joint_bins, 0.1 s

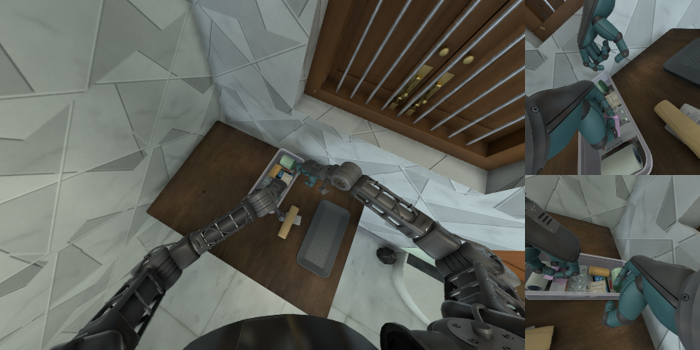R joints 12 53 -39 109 49 -45 16, 462 -206 884, -9 17 -98, 90 43 -1, 21, tips 17 22 106, 17 72 108, 6 43 74, -10 40 66. L joints 22 13 -64 96 8 -61 29, 412 -93 849, 0 0 -100, -78 63 0, 0, tips 15 -38 106, 19 -50 108, 6 -45 63, -10 -43 55. Torso joints 467. Base. Head -6 69. Camera 216 -6 1605, 36 -4 -93, -10 -99 0

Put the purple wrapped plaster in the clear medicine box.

128 128 128 128 128 128 128 54 128 128 128 128 128 128 128 128 128 128 128 128 127 126 127 120 126 134 128 0 128 128 128 128 128 128 128 128 128 128 128 128 128 128 128 128 128 128
